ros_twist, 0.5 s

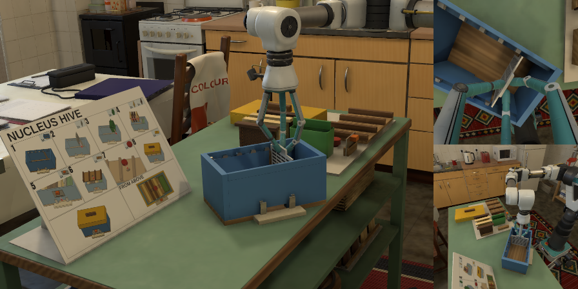R 560 29 134, 0 -1 -100, -67 -74 1, 10, tips 0 -7 200, 12 7 200, -11 7 200. Base. Camera 31 1272 631, 47 -82 -34, -88 -48 -5

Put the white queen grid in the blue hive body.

twist: {linear: {x: -0.001, y: 0.001, z: -0.020}, angular: {x: 0.00, y: 0.00, z: 0.00}}
gripper: {position: 0.000}
thumb: {thumb_x: 0.000, thumb_y: 0.000, thumb_z: 0.000}
index: {index_x: 0.000, index_y: 0.000, index_z: 0.000}
middle: {middle_x: 0.000, middle_y: 0.000, middle_z: 0.000}
cmd_vel: {linear: {x: 0.000, y: 0.000}, angular: {z: 0.000}}
